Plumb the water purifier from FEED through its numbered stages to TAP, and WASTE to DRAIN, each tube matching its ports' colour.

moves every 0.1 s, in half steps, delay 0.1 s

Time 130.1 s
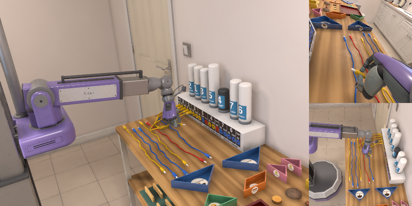C521 R513673592532593516479524405000t517537605i519557603m507533570r492528564l483531557e476617602

R501502610504436500500
R505506605504440500500
R508512597504446500500
R518518582504456501500
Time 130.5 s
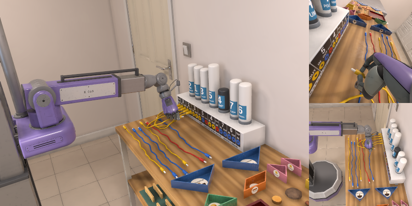C521 R513673616521593531522526406000t517537605i519557603m507533570r492528564l483531557e471618615

R529524564504468501500
R538528546504482501500
R540528530503492499500
R534524517
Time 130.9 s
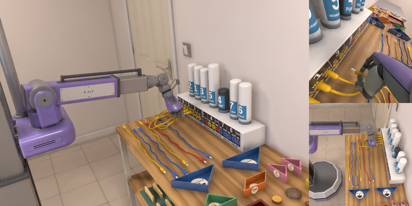C521 R518678628514593535540527412000t517537605i519557603m507533570r492528564l483531557e477622622

R524516509
R516508504
hold
hold
